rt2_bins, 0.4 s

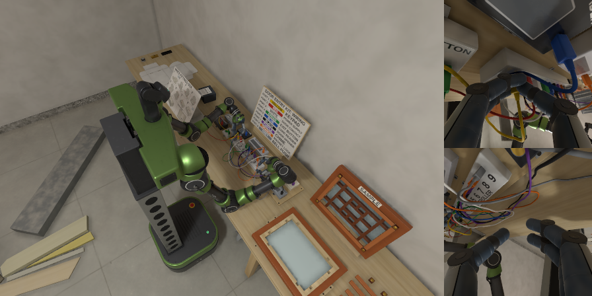R 505 -200 163, -26 57 -78, -62 -71 -32, 23, tips 0 -20 146, 12 19 147, -12 19 146. L 595 139 66, -35 -61 -71, 67 -69 27, 0, tips 0 6 143, 12 2 142, -12 -14 148. Base. Camera -105 -755 1360, 33 52 -79, 85 -53 0

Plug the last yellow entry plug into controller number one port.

0 127 128 151 128 128 128 209 128 128 128 128 128 128 128 128 128 128 128 127 128 128 128 211 128 156 140 128 104 136 128 104 136 128 128 128
